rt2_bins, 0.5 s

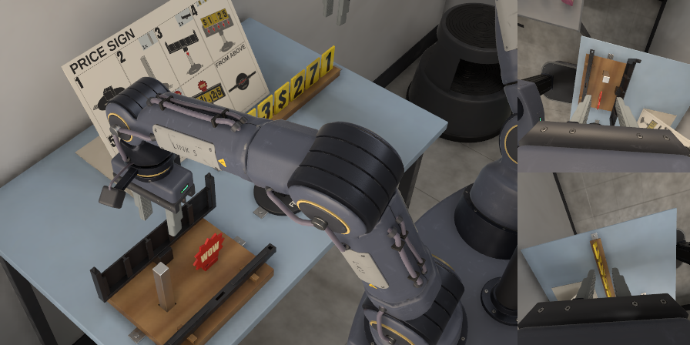R 579 -322 203, 0 0 -100, -99 16 0, 30. L 425 334 261, 0 0 -100, 99 14 0, 45. Base. Camera -99 715 1086, 43 -50 -75, -76 -65 0

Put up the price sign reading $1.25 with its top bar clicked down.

0 141 115 62 129 127 157 192 130 137 58 128 128 102 158 128 128 128
